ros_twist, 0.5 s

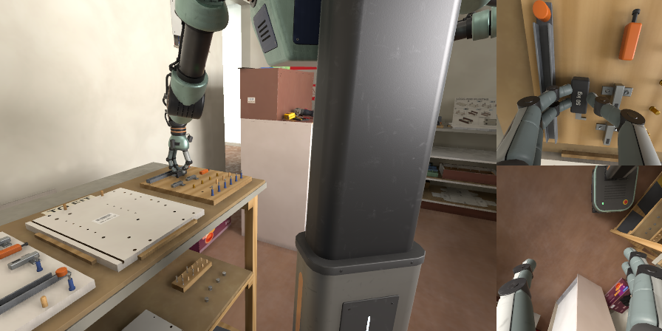R 352 -380 279, 0 0 -100, 0 100 0, 126, tips 0 -75 146, 12 74 147, -12 74 147. L 584 366 59, 3 4 -100, -61 -79 -5, 19, tips 0 18 144, 12 -18 146, -12 -18 146. Base. Camera -498 266 393, 94 -16 -29, -17 -99 0

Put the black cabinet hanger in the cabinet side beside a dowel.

right_twist: {linear: {x: 0.000, y: 0.000, z: 0.000}, angular: {x: 0.00, y: 0.00, z: 0.00}}
right_gripper: {position: 0.126}
right_thumb: {thumb_x: 0.000, thumb_y: 0.000, thumb_z: 0.000}
right_index: {index_x: 0.000, index_y: 0.000, index_z: 0.000}
right_middle: {middle_x: 0.000, middle_y: 0.000, middle_z: 0.000}
left_twist: {linear: {x: -0.063, y: 0.063, z: 0.041}, angular: {x: 0.00, y: 0.00, z: 0.00}}
left_gripper: {position: 0.004}
left_thumb: {thumb_x: 0.000, thumb_y: 0.000, thumb_z: 0.000}
left_index: {index_x: 0.000, index_y: 0.000, index_z: 0.000}
left_middle: {middle_x: 0.000, middle_y: 0.000, middle_z: 0.000}
cmd_vel: {linear: {x: 0.000, y: 0.000}, angular: {z: 0.000}}
